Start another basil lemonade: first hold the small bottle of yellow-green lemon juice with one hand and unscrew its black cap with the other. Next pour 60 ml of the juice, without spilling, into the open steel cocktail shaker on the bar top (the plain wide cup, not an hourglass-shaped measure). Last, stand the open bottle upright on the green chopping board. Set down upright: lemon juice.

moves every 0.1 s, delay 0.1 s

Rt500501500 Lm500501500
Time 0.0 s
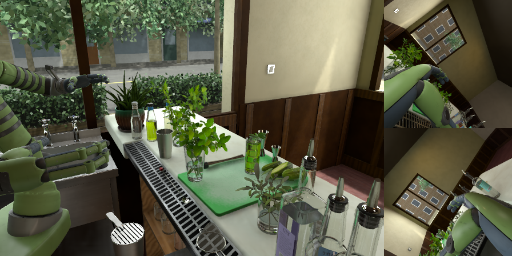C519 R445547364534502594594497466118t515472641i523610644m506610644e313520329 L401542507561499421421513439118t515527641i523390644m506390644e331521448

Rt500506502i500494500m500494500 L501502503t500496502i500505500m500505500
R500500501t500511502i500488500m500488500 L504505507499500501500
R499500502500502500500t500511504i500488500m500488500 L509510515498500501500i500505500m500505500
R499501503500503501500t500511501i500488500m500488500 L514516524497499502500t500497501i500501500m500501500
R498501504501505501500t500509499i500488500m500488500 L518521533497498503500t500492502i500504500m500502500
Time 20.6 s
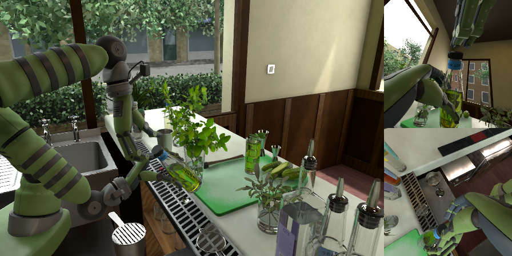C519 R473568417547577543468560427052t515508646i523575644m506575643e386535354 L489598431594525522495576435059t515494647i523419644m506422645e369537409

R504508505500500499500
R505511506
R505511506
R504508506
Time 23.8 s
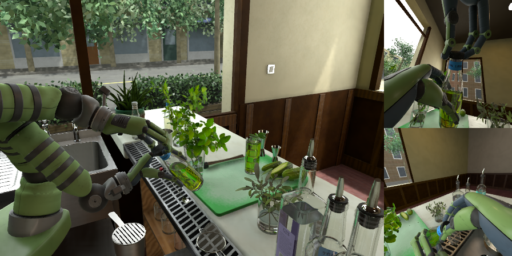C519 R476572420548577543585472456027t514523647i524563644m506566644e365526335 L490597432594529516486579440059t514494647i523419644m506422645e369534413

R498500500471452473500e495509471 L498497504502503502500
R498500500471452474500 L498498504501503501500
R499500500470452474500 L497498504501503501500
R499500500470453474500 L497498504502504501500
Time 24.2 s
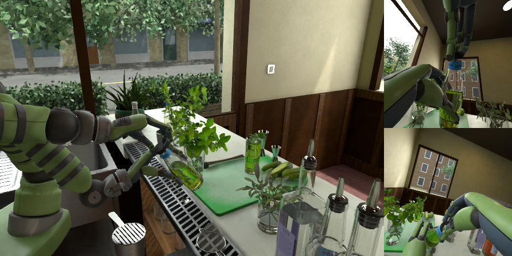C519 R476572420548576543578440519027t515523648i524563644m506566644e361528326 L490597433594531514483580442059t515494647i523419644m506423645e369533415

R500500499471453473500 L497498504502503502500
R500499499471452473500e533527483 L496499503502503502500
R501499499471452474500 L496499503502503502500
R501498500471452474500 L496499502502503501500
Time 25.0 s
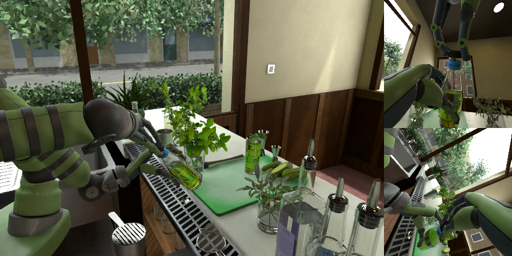C519 R475572420548576543469469590027t514523648i524564644m506566644e381542321 L489597434594534508475581447059t515494647i523419644m506423645e368530419

R500499500472456475500 L497500500502503501500
R500499501474459478500 L497500500502503501500
R500499501479468482500t505532496
R500499502484476487500 L498499500
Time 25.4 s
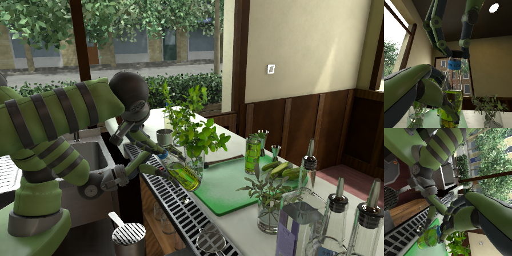C519 R476572419548576544421516559027t515523647i524564644m506566644e394547336 L488598434593536505471582450059t515494647i523419644m506423645e367529421

R500499501491486492500 L499499500500501500500
hold
Rt503531498 L499498500
Lt502475502i498522496m501507498
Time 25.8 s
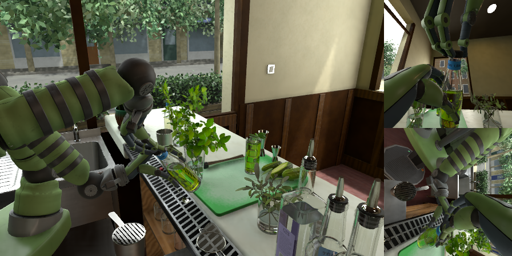C519 R476572420548576544415529543027t516523647i524564644m506566644e396547340 L488598434593536504471582450059t515494647i523419644m506423645e367529421

hold
hold
R499498500
R498497499
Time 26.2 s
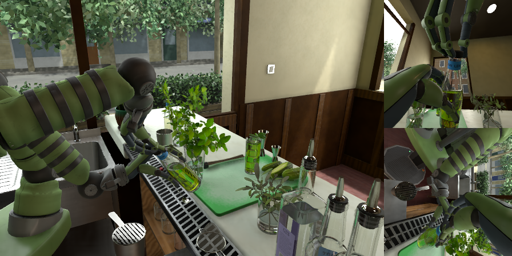C519 R476572420548576544414529543026t516523647i524564644m506566644e396547341 L488598434593536504470582450058t515493647i523419645m506422645e367529421

R496496499
R496495498
R496495499
Rt502531497
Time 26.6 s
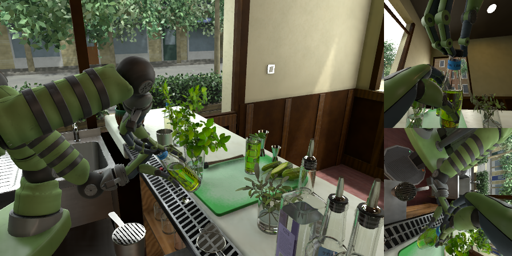C519 R475571419548576543415529543026t516523647i524564644m506566644e395547340 L488598434593536504470582450058t515493647i523419645m506422645e367529421

R498498500
hold
hold
R497497499 L498500503500499501500
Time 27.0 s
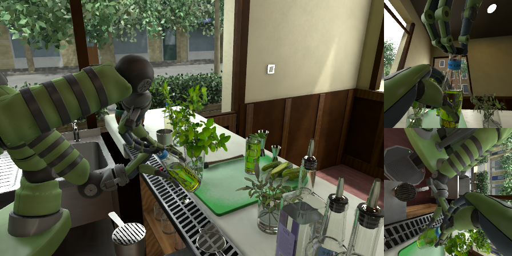C519 R475571419548576544415529543027t516523647i524564644m506566644e395547340 L488598434593536504470582450058t515493647i523419645m506422645e367529421

R495494498 L496501506500499503500
R493490496 L493501512499497506500
R492488495 L489501517498495509500e493485527
R494490496 L485500522497493513500e488480538
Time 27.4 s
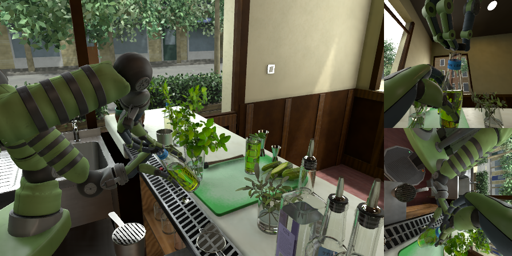C519 R474569418548576544415529543027t516523647i524564644m506566644e394546340 L487599435592539505469581450058t515493647i523419645m506422645e366527423

R497494497499501501500 L482499526496492515500e485478547
R503501500499504504500 L480498527496492517500
R508508502499508507500 L478498528495491518500
R515517505500515512500 L478498528495491518500
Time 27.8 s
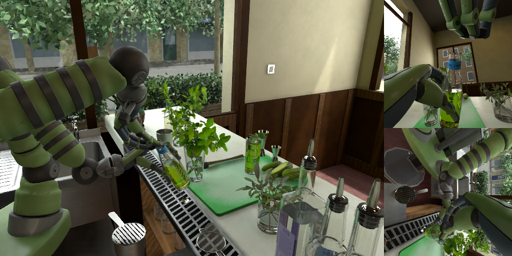C519 R474568417547578542415528545027t516523647i524564644m506566644e395546341 L481600445582556512460571442058t515493647i523419645m506422645e360519443

R520524506499521516500 L477498528495491518500
R524531509499525518500 L477498529495491518500
R526535511499527519500 L476497530495491518500
R524538512498526518500 L476498531495491518500
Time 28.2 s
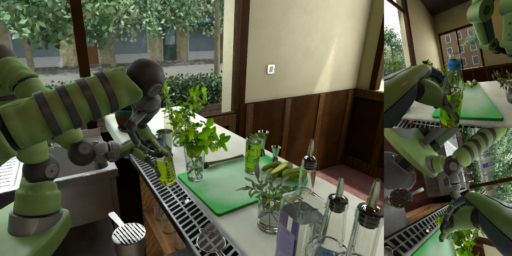C519 R479575418542585532422515561027t516523647i524564644m506566644e399550345 L474600453569571515453559435057t515493647i523419645m506422645e355515457

R522540511498525516500 L475498532495491518500
R518540510498524514500 L475499534494491517500
R515540509498523512500 L475499535494491517500
R511539509498522511500t501531497 L475499535494492517500
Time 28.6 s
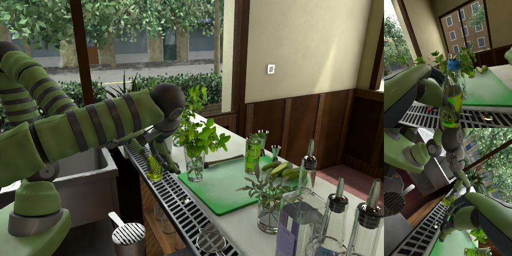C519 R487589421531593519442503581027t516523647i524564644m506566644e405556351 L465601464551585516450544426057t515493647i523419645m506422645e350514473

R510538509498521510500 L476499536494492516500
R509537509498522510500 L476500539493492516500
R509537510498522510500 L476500543493492517500
R509537510498524511500 L477500546492492518500
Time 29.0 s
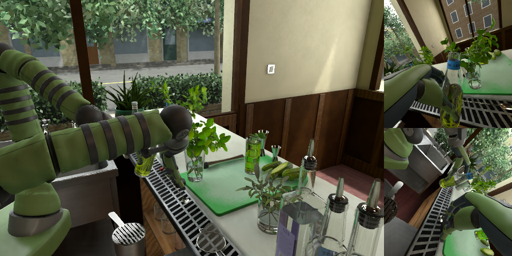C519 R491603424523597509464499593027t514523647i524564644m506567644e408559353 L456602477532594513450528418057t515493647i523419645m506422645e342516479

R510537510499525512500 L478500549491492518500e493503510
R511536509499525512500 L479499551491492518500
R510535508499524512500t504531497 L481499552490493517500
R508531507499520509500 L484498550490493517500
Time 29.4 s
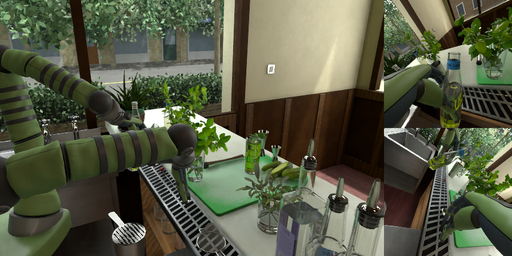C519 R494616427510599502492498600027t514523647i524564644m506567644e410563357 L447603493511599504454509411057t515493648i523419645m506422645e339517483

R506529505499515507500 L486497549491494516500
R504524503499509504500 L489496546491495516500
R502521502500505502500 L491495545492495515500t501476500m500508498e523498513
R500517501 L492495544492495515500e527498513
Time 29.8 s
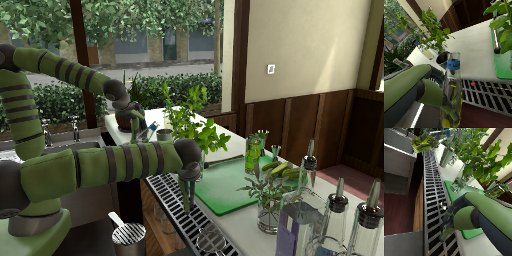C519 R496626429501600500512500599027t514523647i524564644m506566644e412567360 L442603509492599492461490408057t515493648i523419645m506422645e342517488

R499515500 L493495544492495515500e530498514
R499512499 L493496543492496515500
R499510499 L494498543492496515500
R499506499 L495500539493497514500
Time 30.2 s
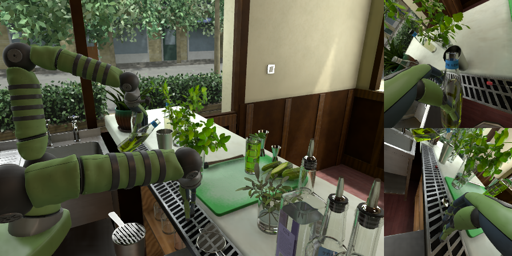C519 R496632430500600500514500599027t514523647i524564644m506566644e413568359 L439602523475595481470474408059t514493646i523418645m506421645e352516493

Rt503523499i497485495m500490497 L496502534494497512500
R498501499t501508500i499495498m500496499 L496503525496498509500
R498499499t500499500i500501500m500501500 L497503516498498506500
R498497499t500499500 L498502508499499503500
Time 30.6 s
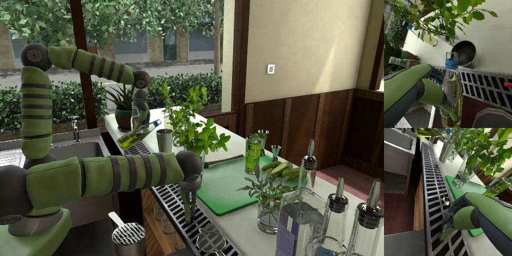C519 R497634430500600500514500599028t515523647i524565644m506567644e413569359 L437602535463589473478463410059t514493646i523417645m506421645e362517499

R498494499t500499500i500501499m500502499 L498500502
R498489499t500499500i500501499m500502499
R498485499t500493500i500505500m500505500
R499487499t500485499i499510500m500509500
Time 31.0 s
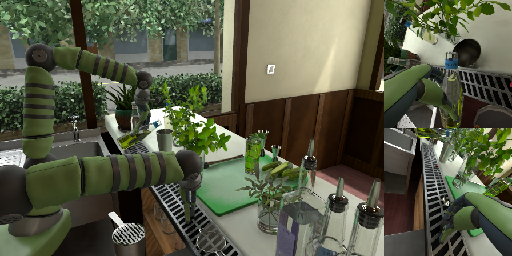C519 R496633430500600500514500599033t514520647i524567644m506569644e413568359 L436603537460587471479461410059t514493646i523417645m506421645e364517500

Rt500488499i499507500m500506500
R499496500t500494500i500502500m500502500 Lt502476502
Ri500499500m500498500
hold
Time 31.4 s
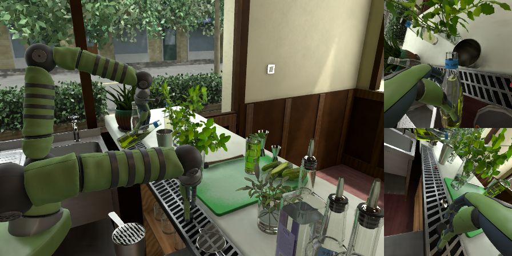C519 R497630430500600500514500599054t514507646i523575644m506577644e413568359 L436603537460587471479461410058t515493647i523417645m506421645e364517500

hold
hold
hold
R498498498
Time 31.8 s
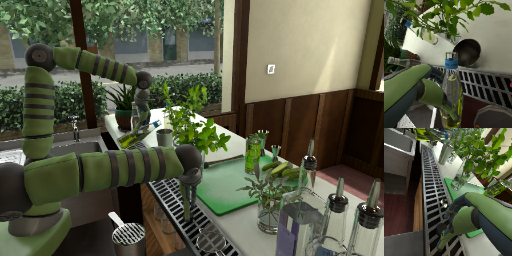C519 R496629430500600500514500599053t514507646i523575644m506575644e413568359 L436603537460587471479461410057t515492647i523417645m506421645e364517500

L498497498
hold
hold
L499498499
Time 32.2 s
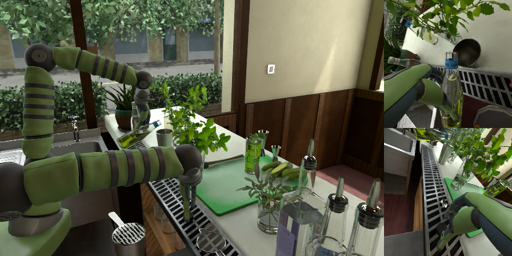C519 R496629429500600500514500599053t514507646i523575644m506575644e413567359 L436603537461587471479461410057t515492647i523417645m506421645e364517500

hold
hold
L499498500499502502500
L499497500498503503500
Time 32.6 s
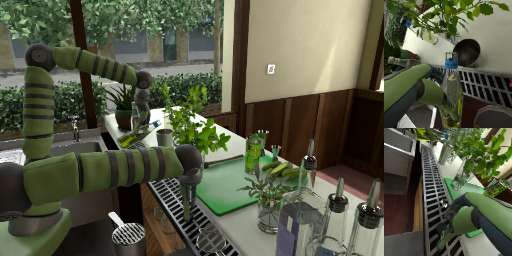C519 R496629429500600500514500599053t514507646i523575644m506575644e413567359 L436603536460587471479461410057t515492647i523417645m506421645e364517500

L499496500496504505500
L498495499495504506500
L498495499495505507500
L499495499495505508500
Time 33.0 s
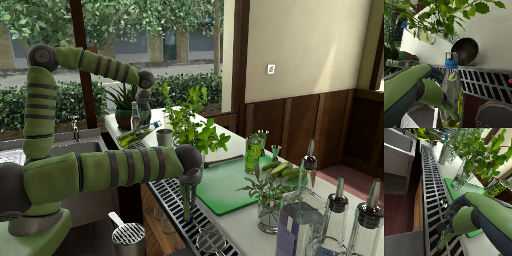C519 R496629429500600500514500599053t514507646i523575644m506575644e413567359 L436602537455584470478457413057t515492647i523417645m506421645e366518501

L499493500495504509500
L499492500496503510500
L500491500496502510500
L500490500497501510500
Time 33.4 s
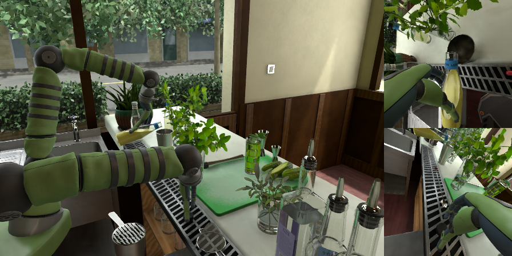C519 R496629429500600500514500599053t514507646i523575644m506575644e413567359 L435600536444576467479449417057t515492647i523417645m506421645e372519505

L500490500497500509500
L500490500498500509500
L500491500498500507500
L500493499499500506500
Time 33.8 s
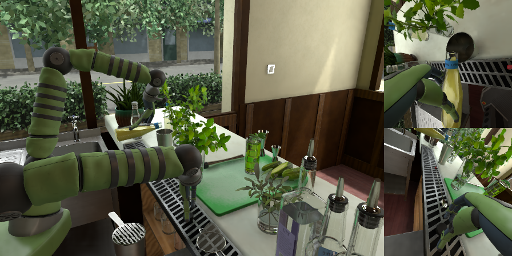C519 R496629429500600500514500599053t514507646i523575644m506575644e413567359 L436597537436569465484444419057t515492647i523417645m506421645e377521507

L500495499499500503500
L499497499
hold
hold
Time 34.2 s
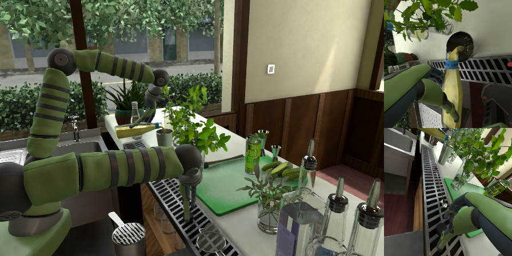C519 R496629429500600500514500599053t514507646i523575644m506575644e413567359 L436596537434566465486443419057t515492647i523417645m506421645e379522508

hold
hold
hold
hold
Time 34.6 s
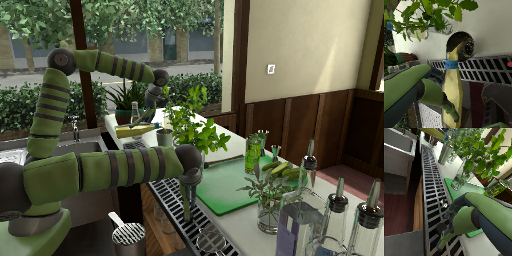C519 R496629429500600500514500599053t514507646i523575644m506575644e413567359 L436596537434566464486443419057t515492647i523417645m506421645e379522508

hold
hold
hold
hold
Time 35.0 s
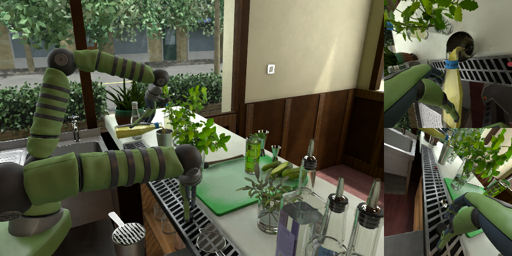C519 R496629429500600500514500599053t514507646i523575644m506575644e413567359 L436596537434566464486443419057t515492647i523417645m506421645e379522508

hold
hold
hold
hold
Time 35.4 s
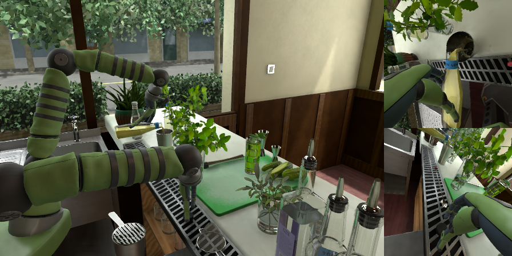C519 R496629429500600500514500599053t514507646i523575644m506575644e413567359 L436596537434566464486443419057t515492647i523417645m506421645e379522508

hold
hold
hold
hold
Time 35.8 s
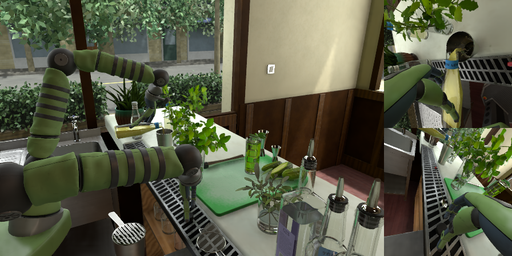C519 R496629429500600500514500599053t514507646i523575644m506575644e413567359 L436596537434566464486443419057t515492647i523417645m506421645e379522508

hold
hold
hold
hold
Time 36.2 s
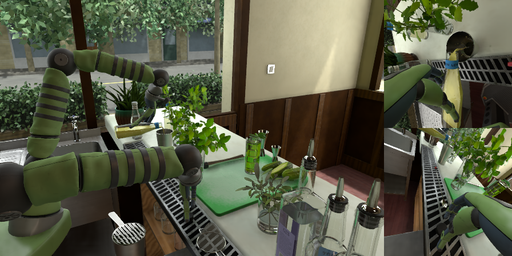C519 R496629429500600500514500599053t514507646i523575644m506575644e413567359 L436596537434566464486443419057t515492647i523417645m506421645e379522508

hold
hold
hold
hold
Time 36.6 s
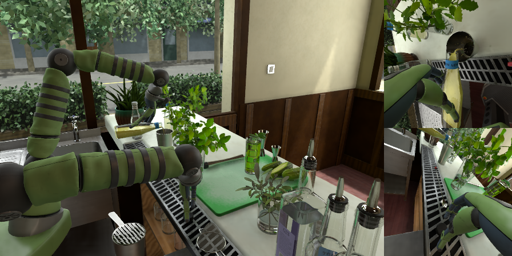C519 R496629429500600500514500599053t514507646i523575644m506575644e413567359 L436596537434566464486443419057t515492647i523417645m506421645e379522508

hold
hold
hold
hold
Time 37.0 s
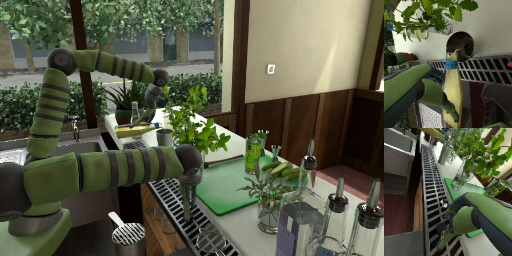C519 R496629429500600500514500599053t514507646i523575644m506575644e413567359 L436596537434566464486443419057t515492647i523417645m506421645e379522508

hold
hold
L498501499501500497500
L497504499502500494500
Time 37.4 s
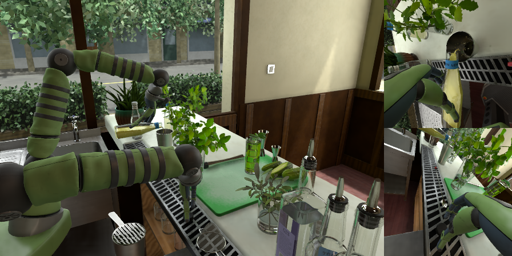C519 R496629429500600500514500599053t514507646i523575644m506575644e413567359 L436596537434566465486443419057t515492647i523417645m506421645e378521507

L496508499503500489500
L496511499504500485500
L496512499505500482500
L497511499506500480500
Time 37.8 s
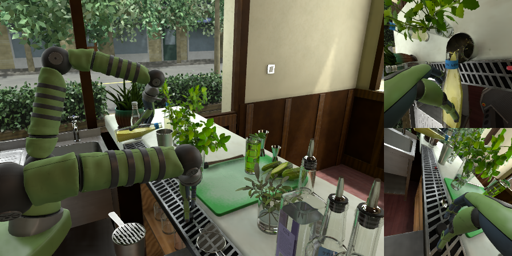C519 R496629429500600500514500599053t514507646i523575644m506575644e413567359 L436599537441574467480447418057t515492647i523417645m506421645e373520505

L498509499506499479500
L499508499506500479500
L500508499506500480500
L501507500506500481500e473496482
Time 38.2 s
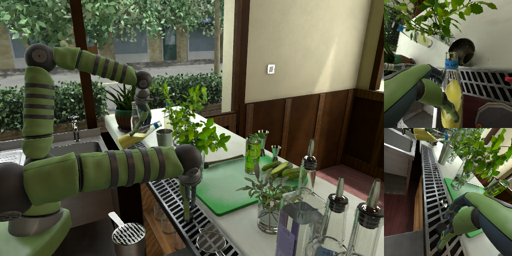C519 R496629429500600500514500599053t514507646i523575644m506575644e413567359 L436604537460587472469459414057t515492647i523417645m506421645e362517500

L501505500505500484500
L501503500503500488500
L500501499502500493500
R499499499
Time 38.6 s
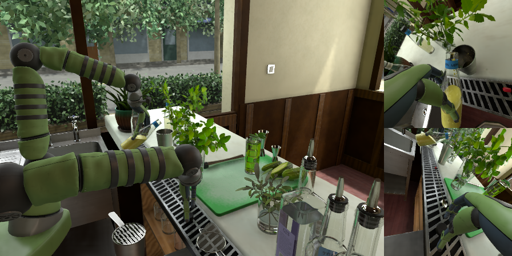C519 R496629429500600500514500599053t514507646i523575644m506575644e413568359 L438607537478595478462471412057t515492647i523417645m506421645e354516494

hold
hold
hold
hold
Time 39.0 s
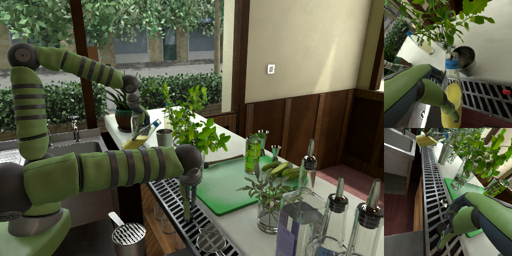C519 R496629429500600500514500599053t514507646i523575644m506575644e413568359 L438607537481596478462472412057t515492647i523418645m506421645e353516494

hold
hold
hold
hold
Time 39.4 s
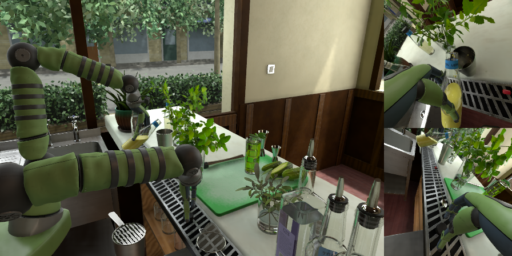C519 R496629429500600500514500599053t514507646i523575644m506575644e413568359 L438607537481596478462472412057t515492647i523418645m506421645e353516494

hold
hold
L498497500500499502500
L498496500499499504500
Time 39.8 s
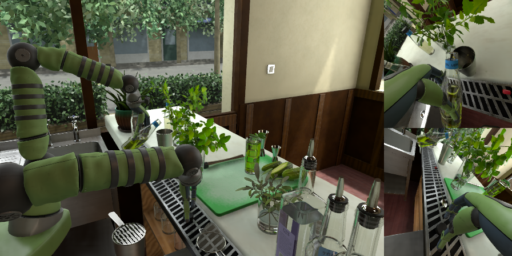C519 R496629429500600500514500599053t514507646i523575644m506575644e413568359 L438607537481596478462472412057t515492647i523418645m506421645e353516494

L497494499498499508500
L497493499497500510500
L496492498496500513500
L497491499496500514500
